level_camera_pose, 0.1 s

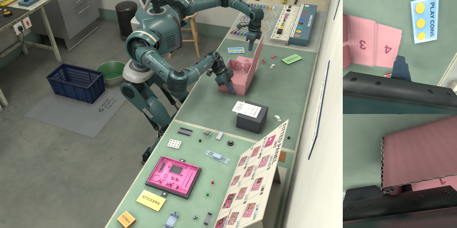R 257 1058 1321, 52 81 -25, 43 0 90, 9. L 398 1018 1653, -6 100 2, 44 1 90, 0. Base. Camera 1082, -4 67 74, 100 6 0
R564764580552581475543500590009 L599754663494600502544501590000 B500500500

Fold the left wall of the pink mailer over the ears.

R564769580552582476543500590006 L601761665493600503555501584000
